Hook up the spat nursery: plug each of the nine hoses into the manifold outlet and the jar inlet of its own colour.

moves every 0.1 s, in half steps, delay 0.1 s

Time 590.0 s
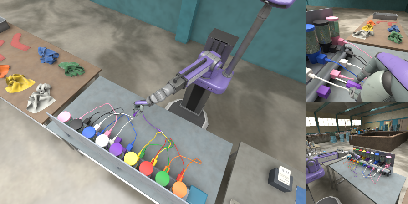C556 R483764399471582450413500550000t516540621i516563622m507532570r493528563l483531556e543724432

R474606448510502495500
R479604462506502497500
R486604475504500498500
R491604483
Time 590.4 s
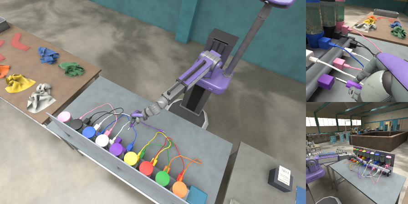C556 R478786390473585455414500551000t516540621i516563622m507532570r493528563l483531556e535740419

R493598491
R488590495
R476574500
R466556503
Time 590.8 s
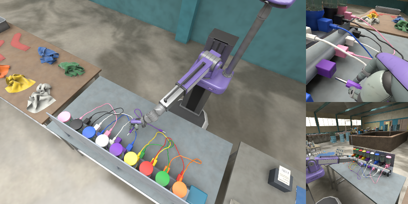C556 R476805388474586456414500551000t517540621i516563622m507532570r493528563l483531556e533757416

R457536508
R455524512t504529483i506467487m500500499
R457514510t503522489i504476492l501500500
R463508505t501514494i502484496
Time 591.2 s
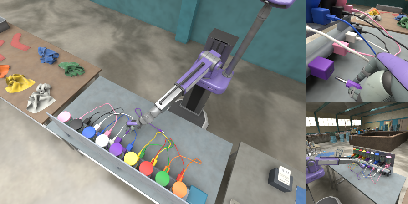C556 R467813389474586456414500551000t517540621i516564622m507532570r493528563l483531556e525765416

R474502504t500516493i503482495r499500499
R484498503
Rt501517493l500500501
R498498500
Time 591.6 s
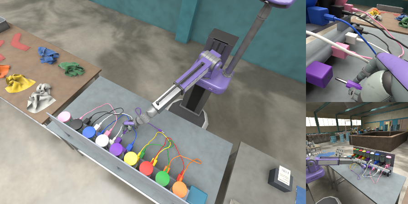C556 R462814389474586456414500551000t516540621i516564622m507532569r492528563l483531556e520766416

hold
hold
hold
R500496498502498498500
R499496494
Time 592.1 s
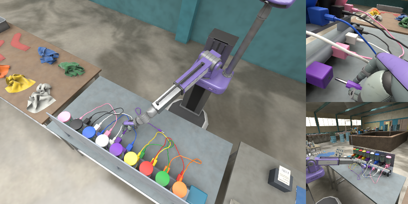C556 R462814389474586456414500551000t515539622i516563622m507532569r492528563l482531556e519766416

R497496492502496496500
R497498492502496498500
R495498492
R493498489
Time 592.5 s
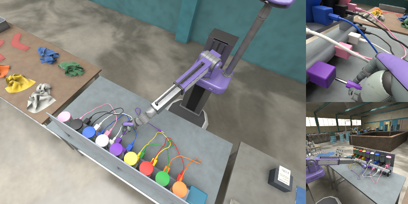C556 R462814387476587457413500549000t515539622i516563622m507532569r492528563l482531556e518765415

R493498487
R495498488
R497498492
hold
